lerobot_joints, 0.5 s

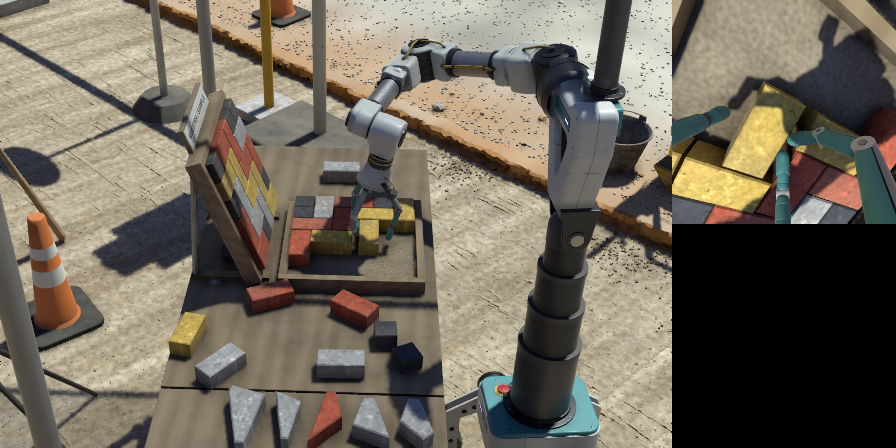R joints 74 45 -82 111 -115 86 -109, 495 -124 907, 22 -2 -97, 97 -9 22, 54, tips 0 -76 198, 11 5 195, -12 5 196. Torso joints 407. Base. Camera 646 1798 2288, -4 -82 -58, -100 5 0
{"j1.pos": 73.8, "j2.pos": 44.7, "j3.pos": -82.5, "j4.pos": 110.8, "j5.pos": -115.3, "j6.pos": 85.9, "j7.pos": -109.2, "grip.pos": 31, "thumb_x.pos": 0.0, "thumb_y.pos": -75.9, "thumb_z.pos": 198.1, "index_x.pos": 11.1, "index_y.pos": 5.0, "index_z.pos": 195.4, "middle_x.pos": -11.6, "middle_y.pos": 5.0, "middle_z.pos": 195.7, "t1.pos": 406.7, "forward.pos": 0.0, "left.pos": 0.0, "turn_left.pos": 0.0}

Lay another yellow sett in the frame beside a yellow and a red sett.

{"j1.pos": 73.6, "j2.pos": 44.9, "j3.pos": -82.6, "j4.pos": 111.1, "j5.pos": -115.9, "j6.pos": 85.6, "j7.pos": -109.0, "grip.pos": 29, "thumb_x.pos": 0.0, "thumb_y.pos": -65.7, "thumb_z.pos": 199.2, "index_x.pos": 12.9, "index_y.pos": 7.3, "index_z.pos": 199.4, "middle_x.pos": -13.3, "middle_y.pos": 7.8, "middle_z.pos": 199.8, "t1.pos": 406.6, "forward.pos": -0.1, "left.pos": -0.1, "turn_left.pos": 0.0}
